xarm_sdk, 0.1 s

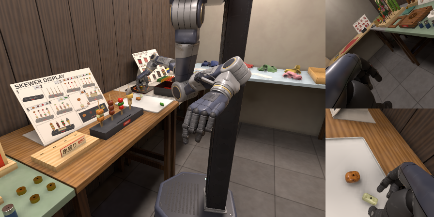R 423 -382 64, -7 17 -98, 92 38 0, 17, tips 15 24 124, 15 69 125, 7 43 74, -10 40 66, -22 39 60. L 39 498 213, 20 28 -94, -54 -77 -35, 25, tips 15 -19 124, 15 -75 126, 6 -44 74, -10 -41 66, -21 -39 59. Base. Camera 40 967 497, 16 -91 -39, -99 -17 -1
right.set_servo_cartesian([422.7, -381.8, 63.7, 179.9, -10.3, 112.4])
right.set_gripper_position(151)
right.move_thumb(15.1, 24.3, 124.4)
right.move_index(15.1, 69.4, 125.1)
right.move_middle(6.6, 43.2, 74.5)
right.move_ring(-9.8, 39.9, 65.9)
right.move_little(-21.5, 38.8, 59.6)
left.set_servo_cartesian([39.4, 497.8, 212.8, -159.8, 0.1, -34.9])
left.set_gripper_position(226)
left.move_thumb(15.0, -18.7, 124.2)
left.move_index(15.1, -74.8, 125.6)
left.move_middle(6.2, -43.6, 73.9)
left.move_ring(-9.7, -40.6, 65.7)
left.move_little(-21.0, -38.8, 59.3)
base.move(0.0, 0.0, 0.0)

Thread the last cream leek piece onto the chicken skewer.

right.set_servo_cartesian([422.2, -381.6, 58.5, 180.0, -10.0, 112.2])
right.set_gripper_position(154)
right.move_thumb(15.2, 23.7, 124.3)
right.move_index(15.0, 69.5, 125.1)
right.move_middle(6.5, 43.2, 74.5)
right.move_ring(-9.9, 39.9, 65.9)
right.move_little(-21.3, 38.8, 59.7)
left.set_servo_cartesian([39.2, 498.5, 212.4, -159.8, 0.1, -34.9])
left.set_gripper_position(229)
left.move_index(15.1, -75.0, 125.6)
left.move_middle(6.2, -43.7, 74.1)
left.move_ring(-9.8, -40.6, 65.8)
left.move_little(-20.7, -38.8, 59.3)
base.move(-0.1, 0.0, 0.0)
